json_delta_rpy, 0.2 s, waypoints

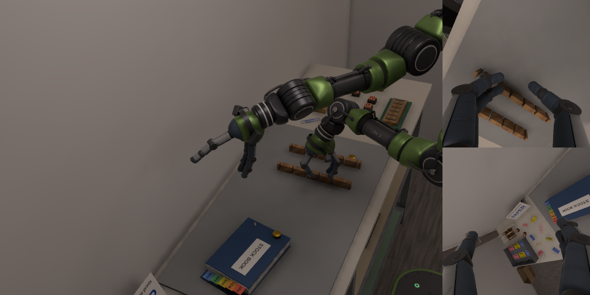R 610 484 430, 47 42 -78, -47 -62 -62, 126, tips 0 -75 145, 12 74 147, -12 74 146. L 494 90 106, -4 3 -100, 85 53 -2, 40, tips 0 29 145, 12 -28 147, -12 -28 147. Base. Camera 97 1275 1243, 42 -65 -63, -88 -47 -10

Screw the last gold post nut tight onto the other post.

{"right": {"position": {"x": -0.2, "y": -0.4, "z": 0.0}, "thumb": {"thumb_x": 0.0, "thumb_y": 0.2, "thumb_z": -0.1}, "index": {"index_x": 0.0, "index_y": 0.3, "index_z": -0.1}, "middle": {"middle_x": 0.0, "middle_y": -0.1, "middle_z": 0.1}}, "left": {"position": {"x": -14.6, "y": -80.9, "z": 3.4}, "rotation": {"roll": -1.0, "pitch": 0.6, "yaw": -11.0}, "thumb": {"thumb_x": 0.0, "thumb_y": 0.1, "thumb_z": -0.3}, "index": {"index_x": 0.0, "index_y": -0.5, "index_z": -0.4}, "middle": {"middle_x": 0.0, "middle_y": -0.5, "middle_z": 0.0}}, "base": {"forward": 0.1, "left": 0.0, "turn_left": 0.0}}
